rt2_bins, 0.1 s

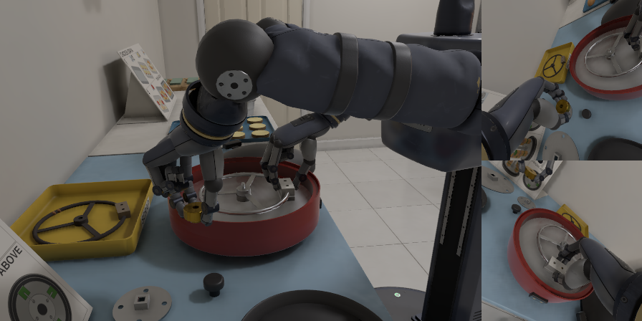R 472 83 75, 17 -3 -99, 97 -18 17, 20, tips 17 28 124, 23 64 126, 6 63 126, -10 43 56, -22 42 51. L 669 247 139, 0 0 -100, -45 89 0, 23, tips 15 -27 124, 23 -65 125, 6 -66 125, -10 -43 55, -22 -41 51. Base. Camera 735 685 376, -26 -89 -36, -95 30 -4

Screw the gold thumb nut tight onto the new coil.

0 127 128 130 128 128 128 193 128 127 128 128 129 128 128 130 128 128 128 128 128 128 128 128 128 128 128 128 128 233 128 128 128 128 128 128 128 128 128 128 128 128 128 128 128 128 128 128
